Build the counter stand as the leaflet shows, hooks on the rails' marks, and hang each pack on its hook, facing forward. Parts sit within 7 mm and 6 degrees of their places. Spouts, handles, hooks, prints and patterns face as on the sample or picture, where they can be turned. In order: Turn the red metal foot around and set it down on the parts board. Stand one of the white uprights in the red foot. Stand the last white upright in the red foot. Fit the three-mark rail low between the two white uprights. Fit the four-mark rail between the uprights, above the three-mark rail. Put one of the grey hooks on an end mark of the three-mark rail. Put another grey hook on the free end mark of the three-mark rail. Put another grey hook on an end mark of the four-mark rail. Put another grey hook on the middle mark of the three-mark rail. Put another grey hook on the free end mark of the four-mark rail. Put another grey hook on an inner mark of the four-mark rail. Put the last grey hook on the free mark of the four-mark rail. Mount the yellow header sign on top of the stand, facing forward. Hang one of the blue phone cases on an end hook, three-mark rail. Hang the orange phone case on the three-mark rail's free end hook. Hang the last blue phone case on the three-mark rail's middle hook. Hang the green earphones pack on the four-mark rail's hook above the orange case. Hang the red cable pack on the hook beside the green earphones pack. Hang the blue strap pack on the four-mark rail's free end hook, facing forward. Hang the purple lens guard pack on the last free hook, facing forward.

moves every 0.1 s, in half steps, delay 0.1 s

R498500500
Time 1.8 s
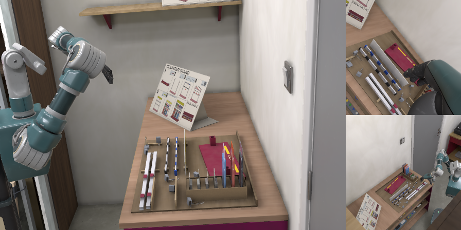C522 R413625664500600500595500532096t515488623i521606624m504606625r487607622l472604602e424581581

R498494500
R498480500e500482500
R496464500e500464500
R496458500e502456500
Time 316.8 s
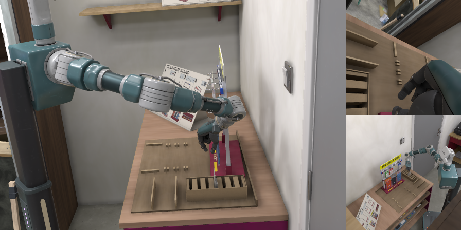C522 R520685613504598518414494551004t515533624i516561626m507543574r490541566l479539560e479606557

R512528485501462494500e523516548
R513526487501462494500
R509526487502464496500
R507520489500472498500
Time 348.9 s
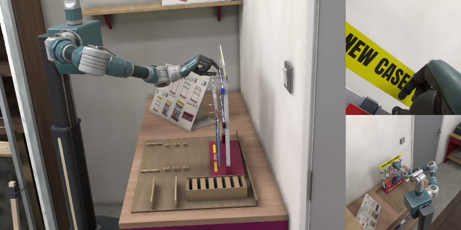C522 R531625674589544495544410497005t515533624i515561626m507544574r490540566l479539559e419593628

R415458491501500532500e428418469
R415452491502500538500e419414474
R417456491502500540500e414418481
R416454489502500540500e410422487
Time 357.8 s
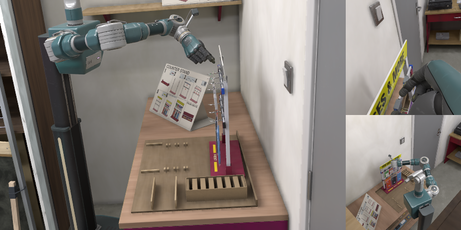C522 R531612672570571494493499400014t515526624i516567626m507544574r490540566l479539559e436576647

R502490504
hold
hold
R510498503500498500500
R520498500502498500500
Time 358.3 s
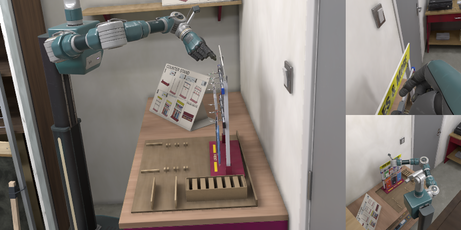C522 R532610672570571494493499400014t515526624i516567626m507544574r490540566l479539559e437575649

R520500502
R512500503
R506498503
R504498502
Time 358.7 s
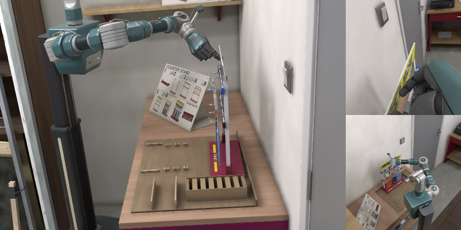C522 R536610672570571496494500400014t515526624i516567626m507544574r490540566l479539559e438576650

R504500502
R504500504
R504500504
R504498504
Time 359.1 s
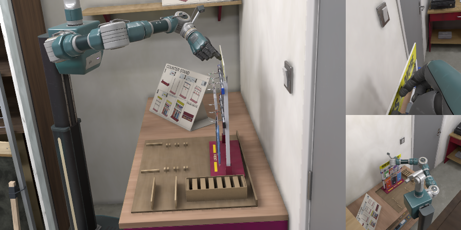C522 R537610671571571496494500400014t515526624i516567626m507544574r490540566l479539559e439576651

R502498504
R502498504
hold
hold
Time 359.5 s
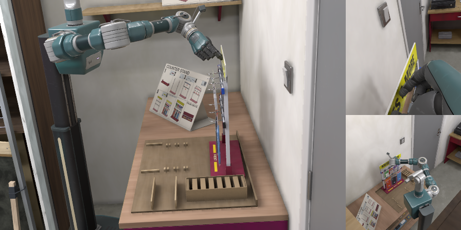C522 R538610671571571496494500400014t515526624i516567626m507544574r490540566l479539559e439576652

hold
R498500504
R500500504
R500500504498500500500
hold
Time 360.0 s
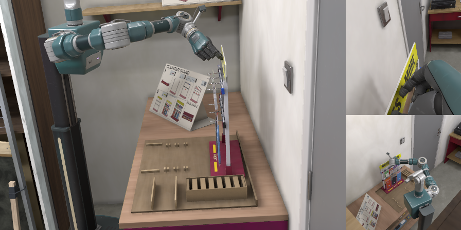C522 R539610671571571496494500400014t515526624i516567626m507544574r490540566l479539559e439576652

hold
R496498502
R494498503
R494498503
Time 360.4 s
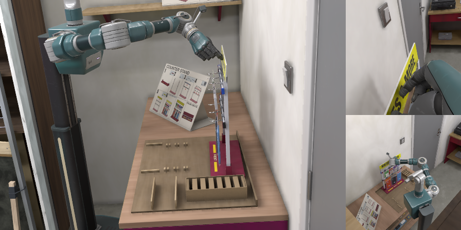C522 R539610671570571495494499400014t515526624i516567626m507544574r490540566l479539559e440576652

R490498503
R484500504t500504500i500497500
R465498508498496502500t500506500i500494500e484490482
R447498510496492504500e475488471
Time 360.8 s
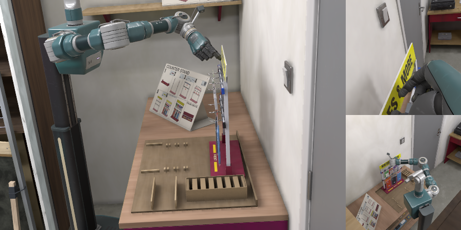C522 R536610672570571495494499400012t515528624i516565626m507544574r490540566l479539559e439576651

R439494513491484511500t500504499i500495499e468482467
R443494516488474517500t500501500i500499500
R448494518486470520500t500501500
R450496519486470520500
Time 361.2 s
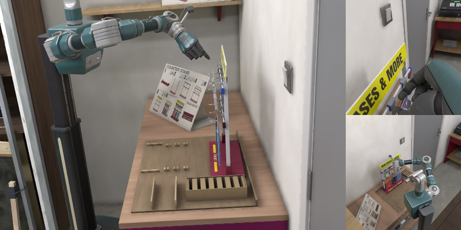C522 R524609674564577500508493401005t515533624i516560625m507544574r490540566l479539559e433573644

R450496519484470520500
R450494519484470520500
R450494517484470520500e468480479
R450496519482468518500e468478481
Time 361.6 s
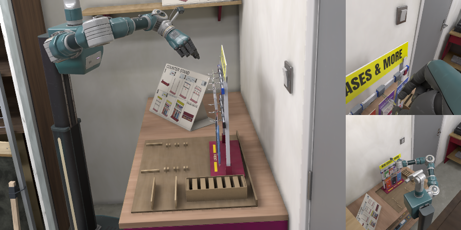C522 R513609677553585503531485406004t515533624i516561626m507544574r490540566l479539559e426570639

R450496519482468516500
R450496519482470516500
R450496519479470514500
R450496521477470512500
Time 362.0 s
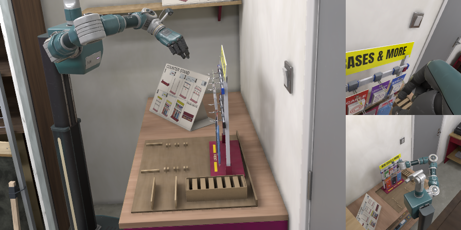C522 R503608680542591502553478418004t515533624i516561626m507544574r490540566l479539559e420566635

R448498522477470510500e470484487
R448496522479470510500e468482487
R448496522479470510500
R448496520477470509500
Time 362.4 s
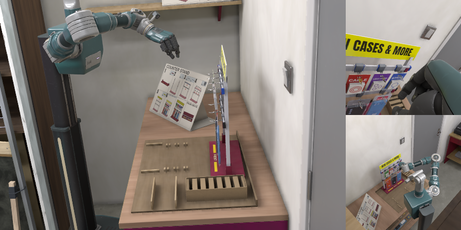C522 R492608684535594496571471436004t515533624i516561626m507544574r490540566l479539559e414562633

R450498519477470507500
R454498519479472506500
R464498518483478506500
R473498513488486503500
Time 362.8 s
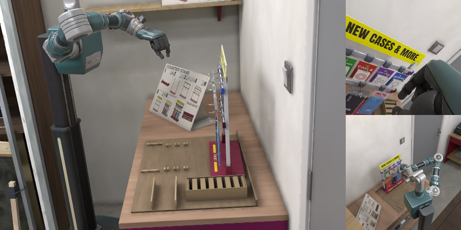C522 R482608687532594488584466457004t515533624i516561626m507544574r490540566l479539559e409560630

R485498508494492503500
R494500505
hold
hold
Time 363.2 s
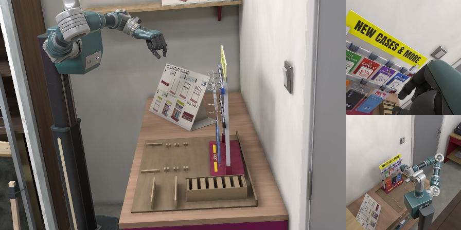C522 R479607687531594486586466463004t515533624i516561626m507544574r490540566l479539559e407560630

Rt500494500i500505500
Rt500489500i500511500
Rt500485500i499515500
hold
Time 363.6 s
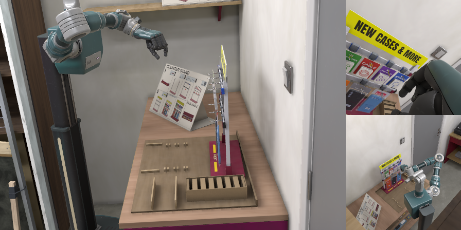C522 R479608687531594486586466463015t515526624i516568626m507544574r490540566l479539559e407560630

hold
hold
hold
hold
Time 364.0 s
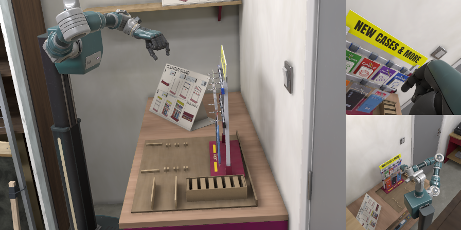C522 R479608687531594486586466463028t515517624i515577626m507544574r490540566l479539559e407560630

hold
hold
hold
hold
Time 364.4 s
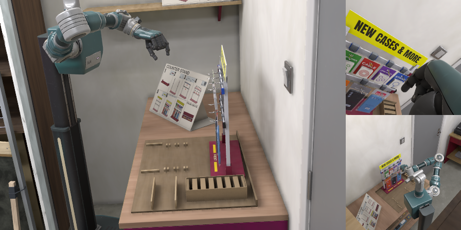C522 R479608687531594486586466463028t515517624i515577626m507544574r490540566l479539559e407560630

hold
hold
hold
hold
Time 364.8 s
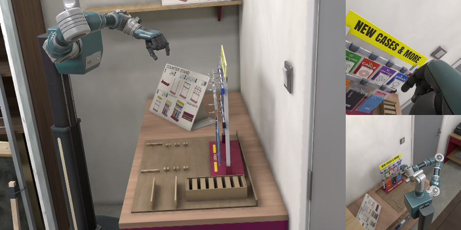C522 R479608687531594486586466463028t515517624i515577626m507544574r490540566l479539559e407560630

done
